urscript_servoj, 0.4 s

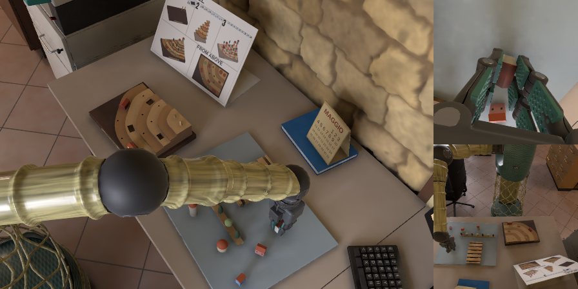R joints 110 32 16 69 -37 -47 -6, 874 -494 51, 0 0 -100, 15 -99 0, 18. Torso joints 650. Base. Camera 427 -887 1217, 30 51 -81, 86 -51 0
servoj([1.9244, 0.5556, 0.2873, 1.1971, -0.6475, -0.8182, -0.1094])
rq_move(213)
set_torso([0.650])
set_base([0.000, 0.000, 0.0000])

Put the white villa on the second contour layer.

servoj([1.9486, 0.5566, 0.2807, 1.2080, -0.6452, -0.8316, -0.1091])
rq_move(255)
